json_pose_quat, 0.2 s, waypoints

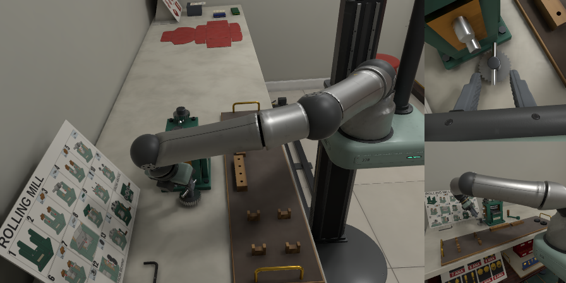R 238 -551 90, -49 21 -85, 39 92 1, 39. Base. Camera 973 -439 718, -83 -3 -56, 1 100 -7
{"arm": {"position": [0.238, -0.551, 0.090], "rotation": [0.271, -0.188, -0.942, -0.057], "gripper": 0.039}, "base": [0.000, 0.000, 0.000]}

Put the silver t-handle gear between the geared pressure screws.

{"arm": {"position": [0.238, -0.551, 0.080], "rotation": [0.278, -0.168, -0.945, -0.050]}}
